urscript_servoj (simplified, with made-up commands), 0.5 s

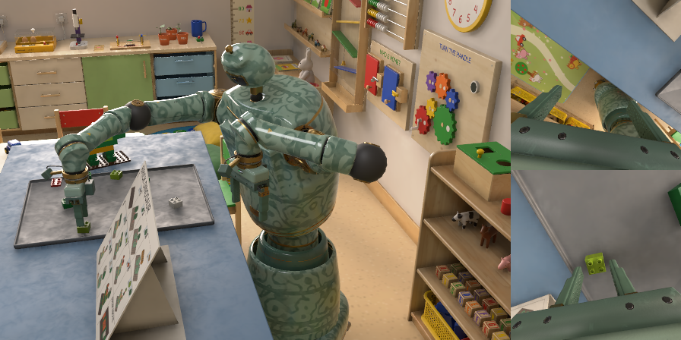R joints 116 5 -103 40 -109 106 32, 699 -99 48, 0 0 -100, -52 -85 0, 45. L joints 162 70 -118 131 158 -119 98, 393 300 163, 0 0 -100, 0 -100 0, 110. Torso joints 153. Base. Camera 1142 1389 893, -52 -74 -43, -82 58 0
right: servoj([2.0186, 0.0827, -1.8051, 0.7011, -1.8975, 1.8436, 0.5651])
right: rq_move(152)
left: servoj([2.8313, 1.2282, -2.0648, 2.2873, 2.7600, -2.0806, 1.7179])
left: rq_move(0)
set_torso([0.153])
set_base([0.000, 0.000, 0.0000])

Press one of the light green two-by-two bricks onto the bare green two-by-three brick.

right: servoj([1.9750, 0.0854, -1.8011, 0.7078, -1.9035, 1.7959, 0.5937])
set_base([0.000, 0.000, 0.0001])
